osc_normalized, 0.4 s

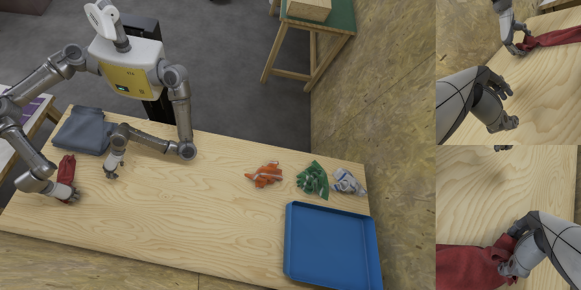R 661 -220 31, -6 -41 -91, 13 90 -41, 50, tips 13 18 135, 25 83 136, 6 84 135, -12 84 131. L 509 -2 75, 0 1 -100, -93 38 0, 43, tips 14 -21 134, 25 -80 135, 6 -81 135, -11 -81 131. Base. Camera 766 507 1150, -43 -1 -90, -17 98 8

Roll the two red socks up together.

[0.001, 0.011, 0.012, -0.117, 0.010, -0.001, 0.04, 0.000, 0.000, 0.000, 0.000, 0.000, 0.000, 0.000, 0.000, 0.000, 0.000, 0.000, 0.000, 0.001, 0.004, 0.000, 0.000, 0.000, 0.000, 0.17, 0.000, 0.000, 0.000, 0.000, 0.000, 0.000, 0.000, 0.000, 0.000, 0.000, 0.000, 0.000, 0.000, 0.000, 0.000]
